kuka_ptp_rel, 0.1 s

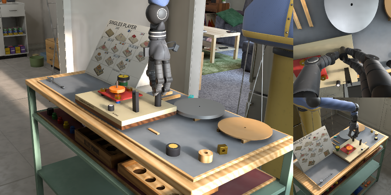R joints 101 28 -116 105 -66 5 91, 728 -94 112, -2 4 -100, 26 97 3, 11, tips 0 -18 176, 15 18 177, -15 13 176. Torso joints 809. Base. Camera 1512 808 500, -60 -73 -33, -78 62 3

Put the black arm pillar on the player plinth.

GRIP(6.5)
SET_thumb({thumb_x 0.0, thumb_y -12.3, thumb_z 4.1})
SET_index({index_x 0.0, index_y 15.8, index_z 6.8})
SET_middle({middle_x 0.0, middle_y 3.5, middle_z 1.4})
